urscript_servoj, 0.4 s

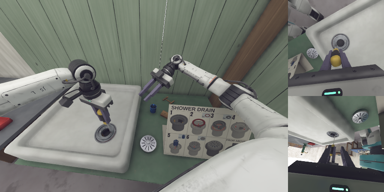R joints 60 49 -50 72 -57 91 98, 499 -194 271, -14 83 -55, -98 -19 -3, 40. L joints 90 15 -89 85 -90 91 -158, 475 27 224, 1 0 -100, 74 67 1, 29. Torso joints 389. Base. Head -25 42. Camera 145 -35 625, 68 -31 -67, -42 -91 0
servoj([1.0450, 0.8532, -0.8791, 1.2565, -0.9936, 1.5802, 1.7068]) # right
rq_move(176) # right
servoj([1.5782, 0.2597, -1.5550, 1.4876, -1.5705, 1.5904, -2.7532]) # left
rq_move(197) # left
set_torso([0.389])
set_base([0.000, 0.000, 0.0000])
set_head([-0.4286, 0.7337])

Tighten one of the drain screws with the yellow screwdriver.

servoj([1.0358, 0.8512, -0.8812, 1.2525, -0.9967, 1.5749, 1.6959]) # right
servoj([1.5777, 0.2603, -1.5524, 1.4892, -1.5698, 1.5931, -2.3292]) # left
rq_move(255) # left
set_torso([0.395])
set_base([0.000, 0.000, -0.0005])
set_head([-0.4256, 0.7328])
